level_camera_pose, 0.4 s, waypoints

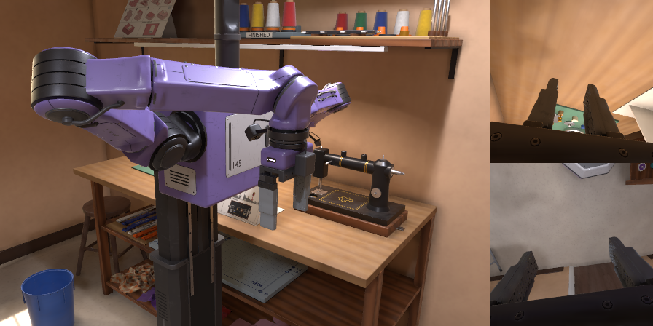R 74 294 675, 0 100 0, 62 0 78, 94. L 196 508 1791, -39 89 22, -49 0 -87, 36. Base. Camera 1445, 0 29 96, 100 -1 0
R519574419500600500562500578094 L549627698461589522451500413036 B500500500

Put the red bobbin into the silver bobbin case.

B385500503
